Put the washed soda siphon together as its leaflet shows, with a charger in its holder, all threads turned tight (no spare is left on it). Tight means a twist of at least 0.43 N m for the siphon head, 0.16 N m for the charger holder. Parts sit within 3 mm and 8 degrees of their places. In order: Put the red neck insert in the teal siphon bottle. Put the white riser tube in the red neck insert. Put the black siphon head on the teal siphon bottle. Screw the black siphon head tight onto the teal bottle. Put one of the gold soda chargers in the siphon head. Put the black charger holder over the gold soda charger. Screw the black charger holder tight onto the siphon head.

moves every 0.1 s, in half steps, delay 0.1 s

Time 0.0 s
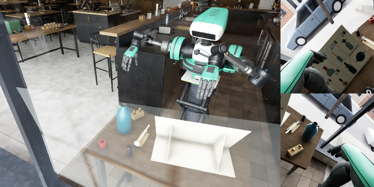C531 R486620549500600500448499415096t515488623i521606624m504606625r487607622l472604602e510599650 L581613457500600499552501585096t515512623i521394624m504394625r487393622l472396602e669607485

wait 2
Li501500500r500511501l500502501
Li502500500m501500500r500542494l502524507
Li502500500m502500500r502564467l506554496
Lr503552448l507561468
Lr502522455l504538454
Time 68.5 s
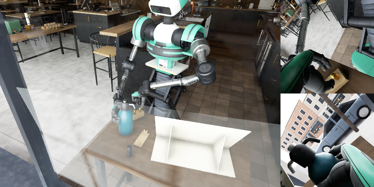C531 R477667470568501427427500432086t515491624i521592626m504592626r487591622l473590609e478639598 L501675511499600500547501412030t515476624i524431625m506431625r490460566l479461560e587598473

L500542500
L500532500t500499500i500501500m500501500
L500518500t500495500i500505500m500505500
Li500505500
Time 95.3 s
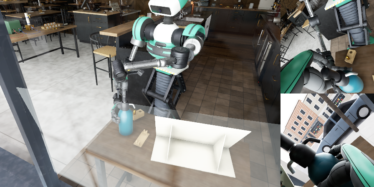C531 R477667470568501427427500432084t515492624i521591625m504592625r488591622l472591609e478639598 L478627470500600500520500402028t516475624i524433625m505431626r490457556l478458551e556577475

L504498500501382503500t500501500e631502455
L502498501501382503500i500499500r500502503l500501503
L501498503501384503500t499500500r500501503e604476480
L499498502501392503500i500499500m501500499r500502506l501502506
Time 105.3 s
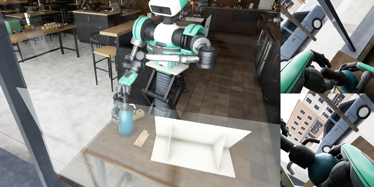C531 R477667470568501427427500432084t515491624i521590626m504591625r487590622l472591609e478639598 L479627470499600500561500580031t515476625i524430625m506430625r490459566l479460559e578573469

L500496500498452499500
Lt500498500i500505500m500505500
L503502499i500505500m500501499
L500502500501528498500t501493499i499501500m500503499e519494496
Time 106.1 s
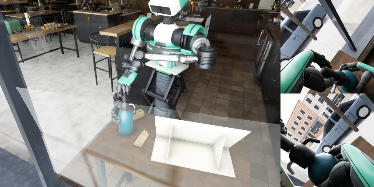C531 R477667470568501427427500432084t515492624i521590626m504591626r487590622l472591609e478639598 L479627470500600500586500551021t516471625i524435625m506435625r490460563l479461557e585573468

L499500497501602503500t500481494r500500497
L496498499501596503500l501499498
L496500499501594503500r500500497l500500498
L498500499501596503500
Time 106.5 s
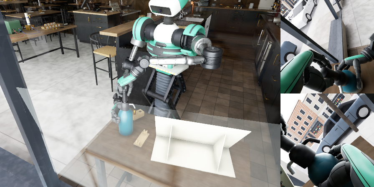C531 R477667470568501427427500432084t515492624i521590626m504591626r487590622l472591609e478639598 L479627470500600499599500487021t516471625i524436625m506435625r490460560l479460554e587574468

L500500500502600501500r500499497l500500498
L500500500500608500500e421522510
L497500501500614500500
L497500501502618501500t499481494r499499499l500499499
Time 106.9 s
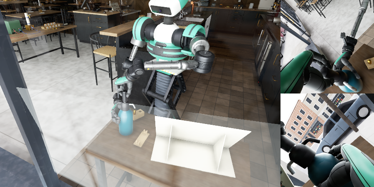C531 R477667470568501427427500432084t515492624i521591626m503591626r487591622l472591609e478639598 L479627470499600499566500425021t516471625i524436625m506435625r490459558l479460552e573579470

L497500503503620499500e367492545
L499500502500620500500
L497498501500594500500r500499499l500499499
L499498504501552498500
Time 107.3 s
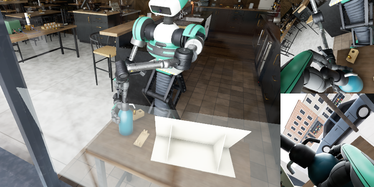C531 R477667470568501427427500432084t515492624i521591626m503591626r487590622l472591609e478639598 L479627470498600500496500400021t515471625i524436625m506435625r490458557l478459552e549578479

Rt501512503i499492500m501497500
hold
Lt498487496i499506498m500507497r500499499
Lt499490497i499504499m500505498
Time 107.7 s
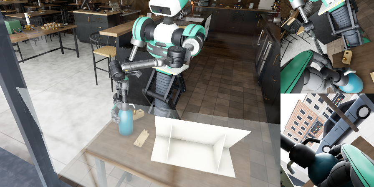C531 R477667470568501427427500432085t515491624i521591626m504591626r487591622l472591609e478639598 L479627470499600500489500401021t515471625i524436625m506435625r490458556l478459551e546577481

L499498502t500496499i500501499m500502499r500499500
L499496502t501500500i500499500m500499500r500501500
L500498500t500501500i500498500m500498500
L500500500500492500500t500501500i500498500m500498500
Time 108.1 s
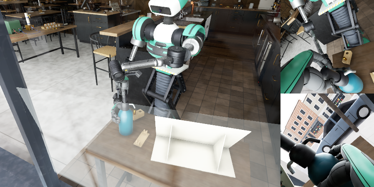C531 R477667470568501427427500432085t515491624i521591626m504592626r487591622l472591609e478639598 L479627470500600500489500401025t516473625i524434625m506434625r490458556l478459551e546577481

L500502500500456500500t499501500i500497500m500497500e551500468
L502502501500414500500t499503499i500496500m500497500
L504500500500388500500i500497500
L504498500501382503500t500502500i500499500e635502452
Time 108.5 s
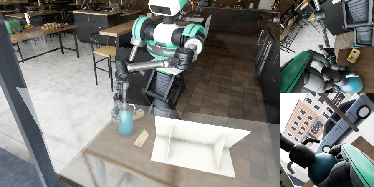C531 R477667470568501427427500432085t515491624i521591626m504592626r487591622l472591609e478639598 L479628470500600499536499407031t515476624i524430625m506430625r490458556l478459551e562578473

L502496501501382503500i500501500r500500501l500500501
L502498501501384503500i500501500r500501504l500501504
L499498502501392503500l501503504e586472488
L499498502501400503500t500499500r500501507l501502505
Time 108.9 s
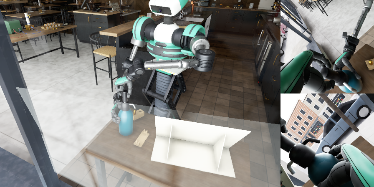C531 R477667470568501427427500432085t515491624i521591626m504592626r487591622l472591609e478639598 L479627470500600500591500459032t515477625i524431625m506430625r490459559l478460554e583575468

L499498502499406502500l500500503
L501498503499408502500i500499501r500500504l500500503
L501498503499410502500r500500502e506500500
L499500502500402500500r500500502l500500502e487524499
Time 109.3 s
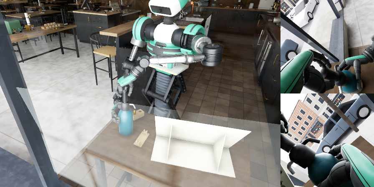C531 R477667470568501427427500432085t515491624i521591626m504592626r487591622l472591609e478639598 L479627470499600500598501521031t515476625i524430626m506430625r490460564l478461558e588570468

L500500500500390500500l501500502
L498500499500382500500
L498498499498386499500t500497500i499504500m500502500
L497498501498422499500t500494500i499507500m500505500
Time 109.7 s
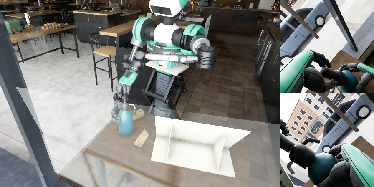C531 R477667470568501427427500432085t515491624i521591626m504592626r487591622l472591609e478639598 L479627470499600500556501583030t515476625i524431626m506430625r490460566l479461560e577573469

Lt500494500i500507500m500505500
L503498499499492497500t500494500i500506500m500505500
L503500499499504497500t501494498i500504499m500502499e500492500
L502502501501538498500t502482495i499509497m500507497r500500498l500500498e527492496
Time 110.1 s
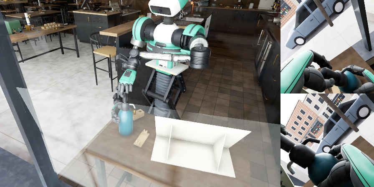C531 R477667470568501427427500432085t515491624i521591626m504592626r487591622l472591609e478639598 L479627470499600499544501590023t515473625i524436626m506434626r490460566l479461560e573573469

L500502500501580498500t503472489i498513494m499512494r500500497
L503500499500606500500t502471489i498514495m499513495l501500497
L503500499499612502500t502470488i497515495m499513495r500500497l501500497
L503500499501606503500m500514494r500500497e544494498
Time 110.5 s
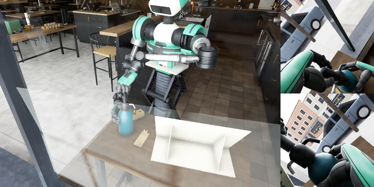C531 R477667470568501427427500432085t515491624i520591626m504592626r487591622l472591609e478639598 L479627470500600499588500548020t516470624i524437625m505435625r490460563l479461557e585573468

L498500499501598503500i497516494r500500497l500500498
L498498499501594503500r500500497l500500498
L498498499501594503500
L499498497501596503500t502472489i497515495m500513495r500499497l500499498
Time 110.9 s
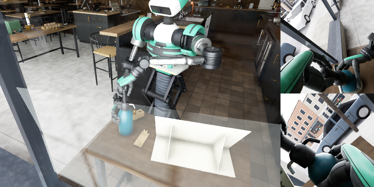C531 R477667470568501427427500432085t515491624i520591625m504592626r487591622l472591609e478639598 L479627470500600499599500484020t516470624i524437625m506435625r490460559l479461554e587575468

L498500499500602500500
L497500501500606500500t501473489i497514495m500512495l500499498e423518511
L497498503502594501500t501473490r499499498
L499498502502576501500
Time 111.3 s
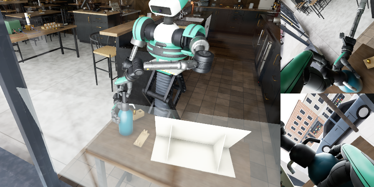C531 R477667470568501427427500432085t516491624i520591625m504592626r487591622l472591609e478639598 L479627470499600499567500426020t516471624i523436626m506435625r490459557l479460552e574579470

L501500503502564501500
L501498503500562500500t500474490r500498499l500499499
L501498503500562500500
L499498502500560500500e432482527
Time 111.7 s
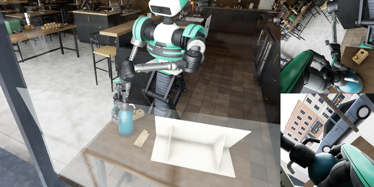C531 R477667470568501427427500432085t515491624i521591625m504592626r487591622l472591609e478639598 L479627470499600500530500405020t519471624i523436626m506436624r490457556l478459551e561580473

L499498502500540500500t496472489m500510496
L499498502500518500500
Lt492472489i499516494
hold
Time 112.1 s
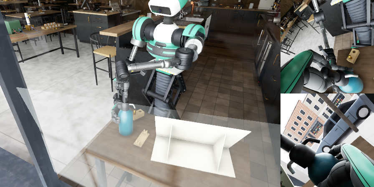C531 R477667470568501426426500432085t515491624i521591625m504592626r487591622l472591609e478639598 L479628470499600500514500401019t521470624i523436626m506436624r490457556l478459551e555577476

hold
L501498503500518500500t491472489
L501498503500530500500
L501498503500526500500
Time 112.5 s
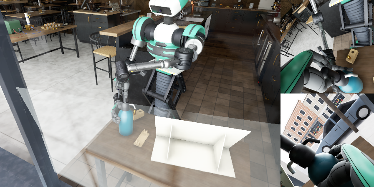C531 R477667470568501426426500432085t515491624i521591625m504592626r488591622l472591609e478639598 L479628470499600500505500400019t520471624i524436625m506436624r490457556l478459551e553577477

Lt490472489i498515495
hold
hold
R500498500t500506501i500496500m500498500r500499500 L501498503500490500500t495486496i499508498m500505498
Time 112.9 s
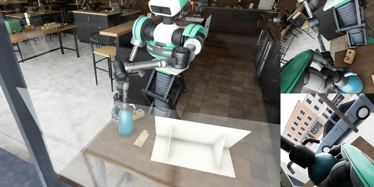C531 R477667470568501426426500432085t515491624i521591625m504592626r488591622l472591609e478639598 L480628470499600500500500400019t519471624i525436625m506436625r490457556l478459551e551577478

R500496500t500499500i500499500m500499500r500499500 L501498503500482500500t501500500i499500500m500501500
Ri500501500m500501500r500501500l500501500 L502498501500484500500t501501500i499499500m500499500
Rt500499500i500502500m500502500r500502500l500502499 L502496501t501501500i500498500m500499500
R502498501t501499500i500503500m500503500r500503500l500503499 L500490500t500501500i500498500m500498500
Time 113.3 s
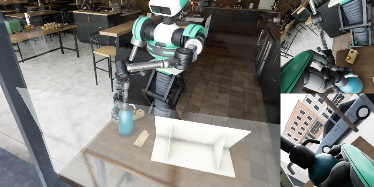C531 R477666470568501427427500432089t514489623i521592625m504593626r487592622l472590609e478639598 L480627470499600500510500400024t520473625i524435626m506435625r490457556l478459551e555578476

Rt501498499i500503500m500503500r500503500l500504499 L499482502t500502500i500497500m500497500
R499498504t501492496i500511499m500513500r500511500l499512495 L499462502t498506500i500493500m500492500r500502504l500501503
R495500507t500486493i500518495m500518496r500517497l500516491 L500446500t496506499m501494500
R491500512t497490495m500516496r500517496l500515492 L500440500t496504499m501497500r500502507l501502506
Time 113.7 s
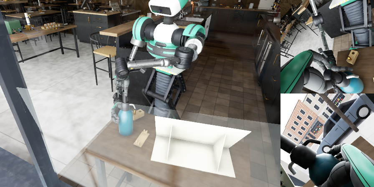C531 R477666470568501427427500432096t516481620i521604624m504605625r487603622l472600605e477639599 L480621470499600500510500400035t518478625i524429626m506428625r490458558l478459553e555575476

R485500518t500497497 L500442500t497501500r500500504l501501503e496468500
R468500533t501503501 L502442501t499499500i499500500r500500504
R453500550t502504501l499503498 L500436500r500500502l500500502
R437500568t499503502l499503497 L499426502r500500502
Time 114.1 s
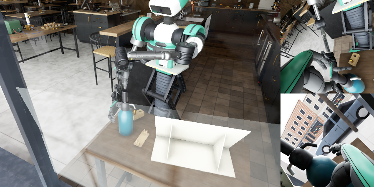C531 R471666476568501427427501432096t516480618i521612620m504613622r487614618l473608600e474638604 L480609470499600500510500400037t516479624i524428626m507428625r490459563l479461556e554569476

R432498575t500501501 L499416502r500500502
R440498565 L500424500l500500502
R455498549 L500446500r500501501
R466500538l499502498 L502474501r500501501
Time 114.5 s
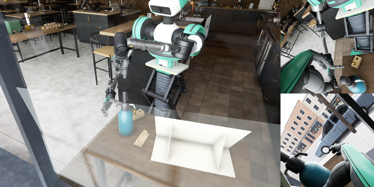C531 R459666489568501427427500432096t515481619i521612620m504613622r487614618l473608600e468636614 L480595470499600500509500400036t516479624i523428626m507428625r490459565l478461559e552563478

R470500533 L503490499
R481500521
Rl500502498
hold
